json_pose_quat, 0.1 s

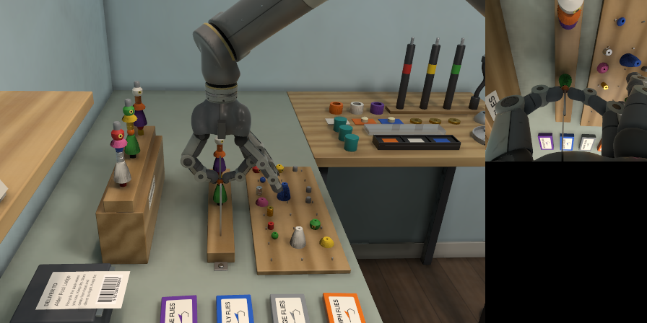R 651 50 71, 0 0 -100, -94 -35 0, 7, tips 0 -18 158, 30 111 168, 0 12 160, -30 111 167. Camera 370 827 538, 26 -85 -45, -95 -30 2
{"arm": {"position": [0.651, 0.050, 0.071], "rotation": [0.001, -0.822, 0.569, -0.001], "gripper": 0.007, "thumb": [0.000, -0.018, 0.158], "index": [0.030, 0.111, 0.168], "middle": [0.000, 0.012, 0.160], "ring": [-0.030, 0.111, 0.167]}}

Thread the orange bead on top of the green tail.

{"arm": {"position": [0.651, 0.050, 0.072], "gripper": 0.004, "thumb": [0.000, -0.017, 0.158], "middle": [0.000, 0.011, 0.160]}}
